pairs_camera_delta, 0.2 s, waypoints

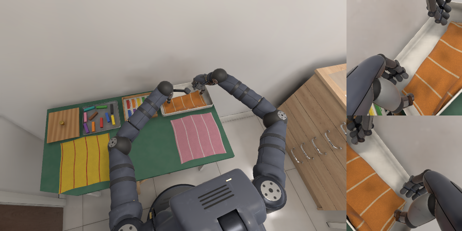R 145 -146 1052, 1 53 85, -57 -70 44, 34, tips 15 24 124, 21 72 125, 4 73 125, -13 74 122, -28 75 109. L -24 -95 1018, -3 55 83, -3 83 -55, 33, tips 15 -25 124, 21 -72 125, 4 -75 126, -13 -73 121, -28 -75 109. Base. Camera 924, 3 -47 -88

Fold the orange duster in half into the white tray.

R: position x=-7 y=-9 z=+18 rotation rx=-0.1 ry=+0.2 rz=-0.7 grip=-3 thumb thumb_x=+0 thumb_y=+0 thumb_z=+0 index index_x=+0 index_y=-1 index_z=+0 middle middle_x=+0 middle_y=-1 middle_z=+0 ring ring_x=+0 ring_y=-1 ring_z=+0 little little_x=+0 little_y=-1 little_z=+0 | L: position x=-4 y=-7 z=+15 rotation rx=-0.5 ry=-0.3 rz=+0.1 grip=-1 thumb thumb_x=+0 thumb_y=+1 thumb_z=+1 index index_x=+0 index_y=+0 index_z=+0 middle middle_x=+0 middle_y=+2 middle_z=+0 ring ring_x=+0 ring_y=+1 ring_z=+0 little little_x=+0 little_y=+1 little_z=+0 | base forward=+0 left=+0 turn_left=+0.0
